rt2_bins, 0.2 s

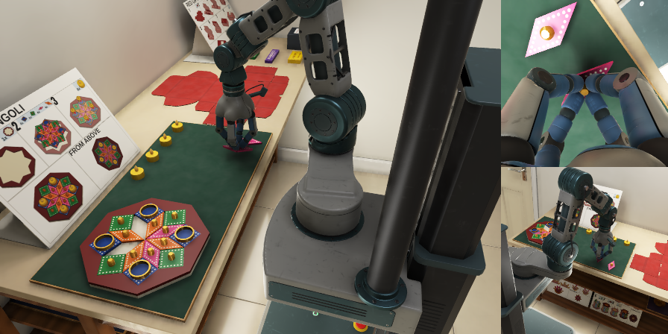R 363 -256 57, 0 0 -100, -9 100 0, 10, tips 0 -15 157, 15 0 158, 0 15 157, -14 0 158. Base. Camera 7 636 665, 27 -76 -59, -95 -31 -4

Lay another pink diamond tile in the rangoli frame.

0 137 161 138 128 128 143 255 128 128 128 128 128 128 128 128 128 128 128 128 128 128 128
